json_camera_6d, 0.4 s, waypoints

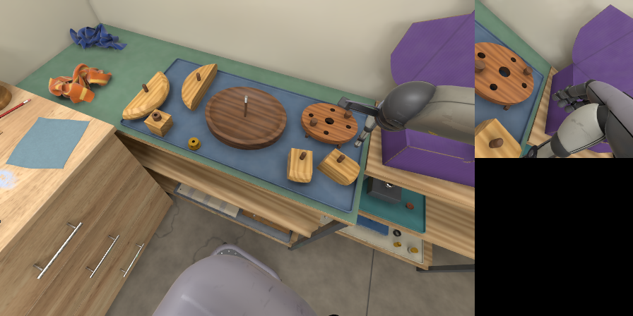R 316 -67 514, 0 49 87, 64 -67 37, 81, tips 12 -10 103, 18 85 105, 3 84 106, -11 85 102. Base. Head 32 61. Camera 607, 0 -49 -87
{"arm": {"position": [0.316, -0.067, 0.514], "rotation": [-0.770, -0.557, 0.311, 0.638, -0.673, 0.374], "gripper": 0.081, "thumb": [0.012, -0.010, 0.103], "index": [0.018, 0.085, 0.105], "middle": [0.003, 0.084, 0.106], "ring": [-0.011, 0.085, 0.102]}, "base": [0.000, 0.000, 0.000], "head": [0.554, 1.061]}

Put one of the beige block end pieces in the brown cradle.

{"arm": {"position": [0.307, -0.012, 0.573], "rotation": [-0.725, -0.602, 0.336, 0.689, -0.632, 0.353], "gripper": 0.077, "thumb": [0.013, -0.006, 0.105], "index": [0.018, 0.084, 0.105], "middle": [0.003, 0.084, 0.105], "ring": [-0.011, 0.085, 0.102]}, "base": [0.000, 0.000, 0.000], "head": [0.554, 1.061]}
